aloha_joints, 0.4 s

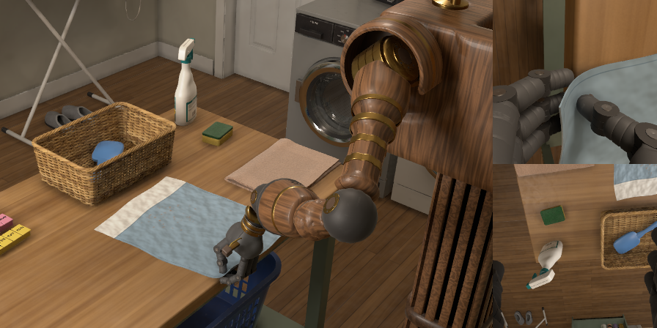R joints 110 -23 2 8 -111 -66, 672 30 544, 0 0 -100, 0 100 0, 126, tips 0 -75 145, 23 74 147, 0 74 147, -23 74 147. L joints -46 58 124 18 -58 -139, 300 443 10, 32 18 -93, 95 -4 31, 3, tips 0 11 140, 23 -10 145, 0 -10 145, -23 -10 144. Torso joints 885. Camera -537 1539 1129, 51 -70 -51, -79 -61 5
[-0.803, 1.007, 2.163, 0.306, -1.017, -2.431, 0.02, 0.000, 0.011, 0.140, 0.023, -0.010, 0.145, 0.000, -0.010, 0.145, -0.023, -0.010, 0.144, 1.926, -0.393, 0.043, 0.143, -1.941, -1.148, 1.00, 0.000, -0.075, 0.145, 0.023, 0.074, 0.147, 0.000, 0.074, 0.147, -0.023, 0.074, 0.147, 0.885]

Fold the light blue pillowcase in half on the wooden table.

[-0.792, 0.993, 2.150, 0.315, -1.022, -2.453, 0.10, 0.000, 0.017, 0.144, 0.023, -0.013, 0.146, 0.000, -0.012, 0.146, -0.023, -0.013, 0.146, 1.862, -0.395, 0.162, 0.121, -2.001, -1.140, 1.00, 0.000, -0.075, 0.145, 0.023, 0.074, 0.147, 0.000, 0.074, 0.147, -0.023, 0.074, 0.147, 0.885]
